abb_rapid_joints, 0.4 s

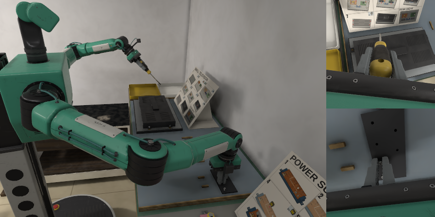R joints 80 49 -92 69 -93 79 -59, 695 -431 31, 1 -1 -100, 98 -17 1, 8. L joints 86 80 -71 118 -91 58 9, 588 359 300, 62 -35 -70, -51 -86 -1, 33. Torso joints 650. Base. Camera 231 -962 684, 31 84 -45, 94 -34 3
T_ROB_R: MoveAbsJ [80.3,49.1,-92.1,69.4,-93.3,78.6,-59.3], vmax, fine, tool0;
T_ROB_R: g_MoveTo 8.0;
T_ROB_L: MoveAbsJ [85.8,79.6,-71.1,117.5,-91.2,58.5,9.0], vmax, fine, tool0;
T_ROB_L: g_MoveTo 32.7;
Set_torso [650.2];
Set_base [0.0,0.0,0.0];

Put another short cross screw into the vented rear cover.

T_ROB_R: MoveAbsJ [85.9,52.3,-90.1,73.5,-92.0,85.6,-58.7], vmax, fine, tool0;
T_ROB_R: g_MoveTo 0.0;
T_ROB_L: MoveAbsJ [85.8,79.7,-71.0,117.6,-91.2,58.4,9.0], vmax, fine, tool0;
T_ROB_L: g_MoveTo 0.0;
Set_base [-0.1,0.0,0.0];
